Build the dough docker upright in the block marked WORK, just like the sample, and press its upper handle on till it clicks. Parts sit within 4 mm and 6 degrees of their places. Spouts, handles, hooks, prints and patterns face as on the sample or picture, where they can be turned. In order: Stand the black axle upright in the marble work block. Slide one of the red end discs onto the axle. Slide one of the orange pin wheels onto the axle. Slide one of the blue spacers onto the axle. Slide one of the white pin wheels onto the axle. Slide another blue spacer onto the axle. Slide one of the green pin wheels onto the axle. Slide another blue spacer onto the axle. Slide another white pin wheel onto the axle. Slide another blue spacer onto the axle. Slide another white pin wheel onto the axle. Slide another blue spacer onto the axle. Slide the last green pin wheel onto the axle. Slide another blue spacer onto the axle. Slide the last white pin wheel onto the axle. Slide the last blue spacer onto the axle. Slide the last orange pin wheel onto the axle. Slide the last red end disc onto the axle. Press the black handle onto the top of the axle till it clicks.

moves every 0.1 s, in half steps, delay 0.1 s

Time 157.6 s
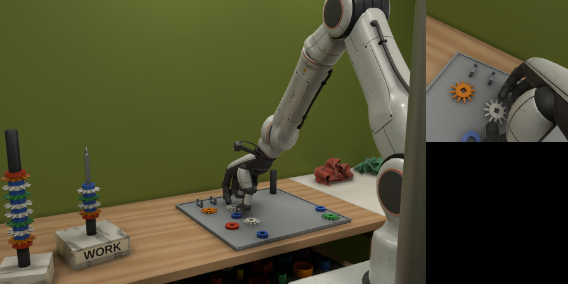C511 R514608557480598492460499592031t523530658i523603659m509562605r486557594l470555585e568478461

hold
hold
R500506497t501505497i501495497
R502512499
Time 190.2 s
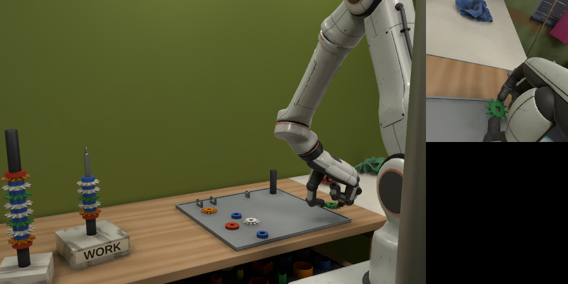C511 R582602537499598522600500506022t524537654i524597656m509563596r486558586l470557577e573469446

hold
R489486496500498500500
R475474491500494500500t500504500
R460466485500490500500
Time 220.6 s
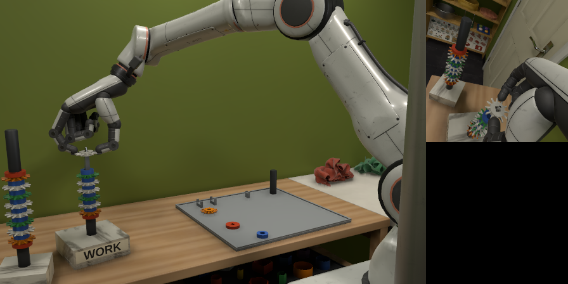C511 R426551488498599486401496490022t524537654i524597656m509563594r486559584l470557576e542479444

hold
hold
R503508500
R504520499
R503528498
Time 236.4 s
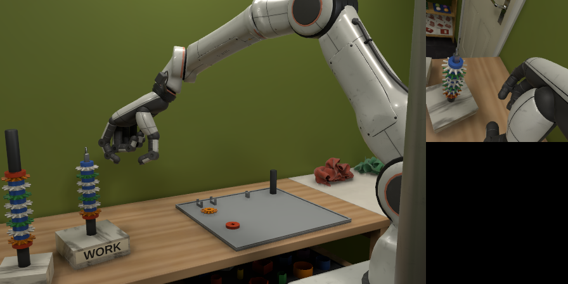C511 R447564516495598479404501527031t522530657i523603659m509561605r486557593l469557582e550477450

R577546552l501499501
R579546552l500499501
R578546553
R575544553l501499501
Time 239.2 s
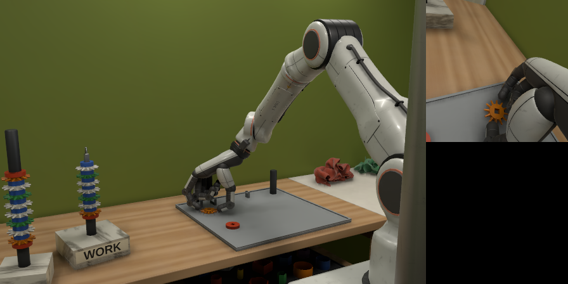C511 R495609551493598481404499529029t523531657i523601658m509561605r486557594l470555584e562492476

R503504498i500496500
R503504498t499497501i500495500
Rt500502500i500499500
Rt500505499i500498499m500500498r500500498l500501499
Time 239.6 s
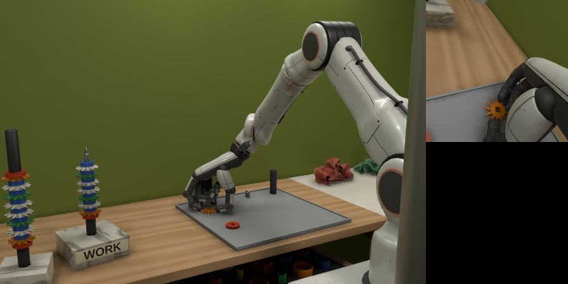C511 R495610551493598481404499529024t524534655i524597657m509561605r486557594l470555584e562493477

R503502498m500500496r500500496l500501497
R502494499t500506499i500497499m500500495r500500496l501500496
R502484499m500500495r500500496l501501496
R502470499m500500496r500500496l501501497
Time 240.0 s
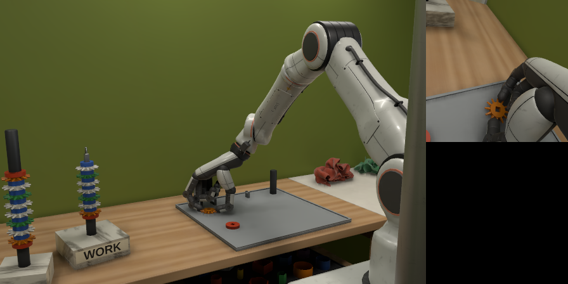C511 R495610551494598481404499529022t524536654i524597656m509562601r486557591l470556581e562493477

R502462499m500500496r500501496l500501497
R502466499t500502499m500501497r500501497l500501497
R502474499r500501498
R500486497r500502498
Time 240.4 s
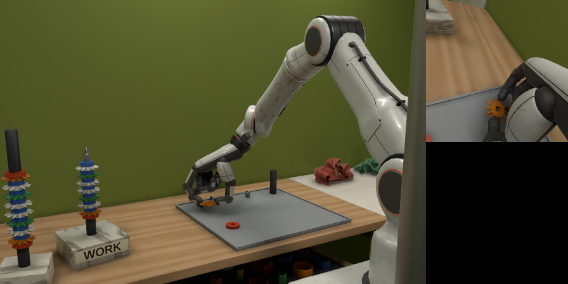C511 R495603551493598481404499529021t523537654i524597656m509562596r486557586l469558577e562490474

Rt501502500
hold
hold
R493482498500502500500
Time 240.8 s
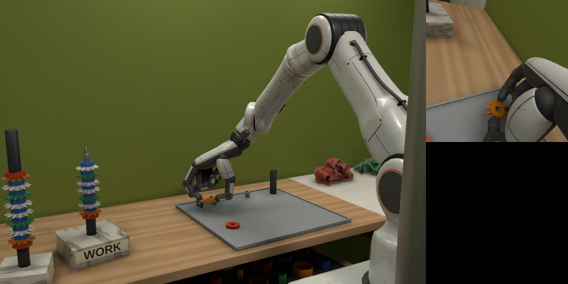C511 R495602551493598481404499529022t524536654i524597656m509563595r486559584l469558576e563489474

R483466495500504500500t500503499m500500499
R470452491502508499500
R459446487502512499500r500500499
R448438483502516499500t500504499m500500499l501500499
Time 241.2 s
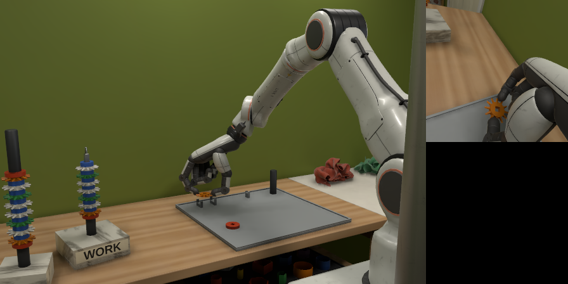C511 R492597550493598481405499531022t524536655i524596656m509563595r486559584l469558576e562487471

R439432477503520500500r500501498
R431426471503524500500i500496499
R430426466503528500500i501496499r499500500
R427428463503530500500m500500501l500500501
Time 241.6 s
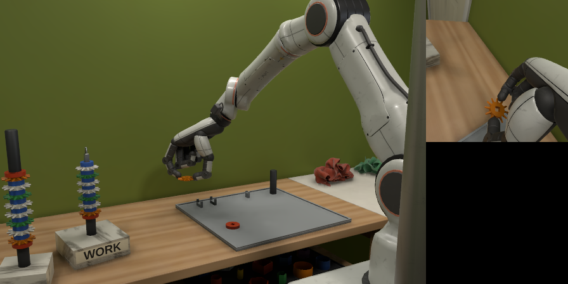C511 R478581545491598483411500546022t524537655i524597656m509563593r486560583l470558575e559480461

R431430458504532499500m500500502r500499502
R436436454504530499500l501499502
R440438450503530500500
R445444447503530500500
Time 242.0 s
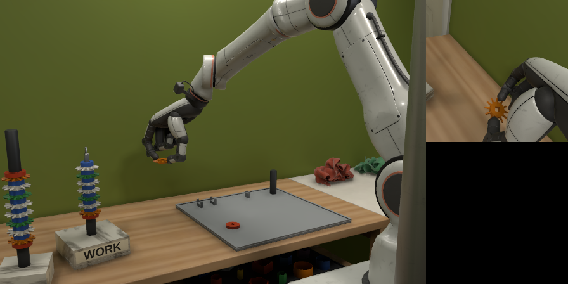C511 R462566537488599488424499565022t524537655i524597657m509563595r486559585l469557576e558473448

R450446440503528500500
R454448432503528500500
R455450424503528500500
R459456415503528498500
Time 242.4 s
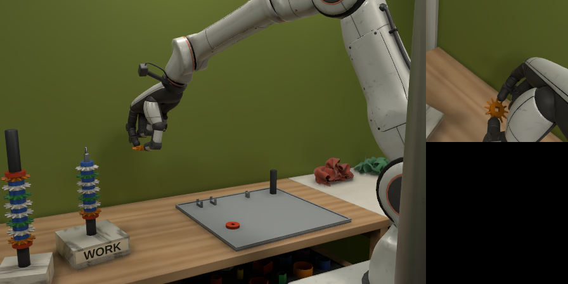C511 R450555524485599493440497580022t524537655i524597657m509563595r486559585l470557577e558469437

R462462410502528499500
R466468412502524499500
R471474418500518497500
R475484430499514498500
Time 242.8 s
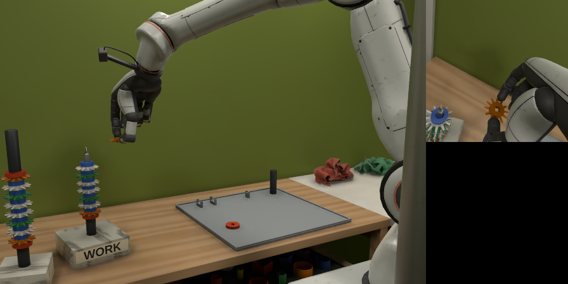C511 R442547508484599497456495590022t524537655i524597657m509563595r486559585l470557577e558467428

R478492441499510498500
R481500456499506498500
R482504471
R492504486
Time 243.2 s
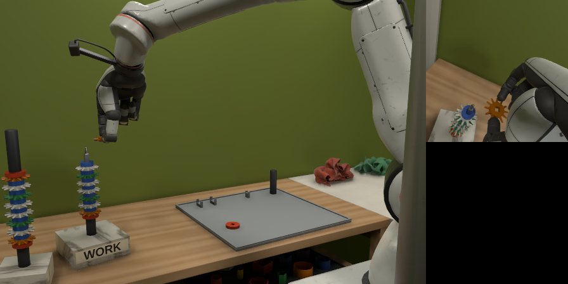C511 R435544492484599500466495594022t524537655i524597657m509563595r486559585l470557577e556467425

R499498496
hold
Ri500497499m500500499r500501499l500501499
hold
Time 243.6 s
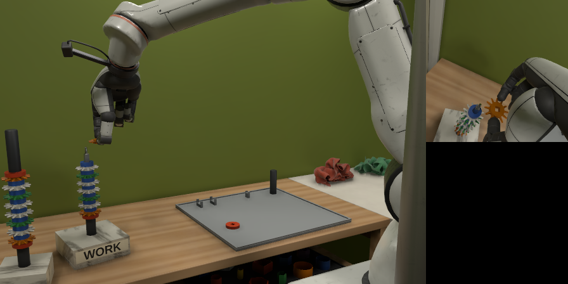C511 R434545491485599499466496594022t524537655i524597657m509563595r486559585l470557577e555468425

hold
R504498499
R506498501
hold
hold
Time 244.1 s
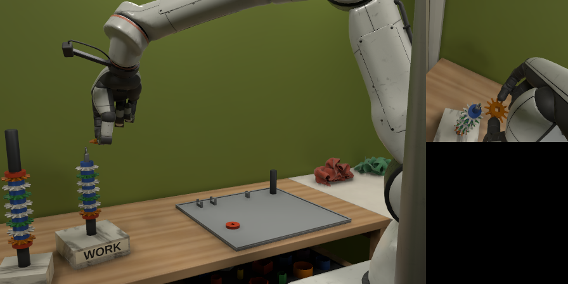C511 R434545491485599499466496594022t524537655i524597657m509563594r486559584l469558576e555468425

hold
R491498495
R478498492500500503500
R471500490
